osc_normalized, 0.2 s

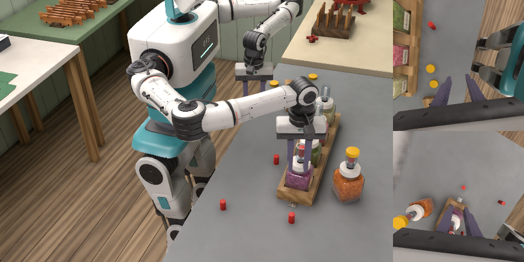R 524 -241 162, 0 0 -100, -95 -32 0, 32. L 280 90 109, 0 0 -100, -95 -32 0, 44. Base. Camera 744 -1269 1096, -37 71 -61, 91 41 -8

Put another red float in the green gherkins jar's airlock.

[0.014, -0.188, -0.206, 0.000, 0.000, 0.000, 0.32, 0.000, 0.000, 0.000, 0.000, 0.000, 0.000, 0.32, 0.000, 0.000, 0.000]
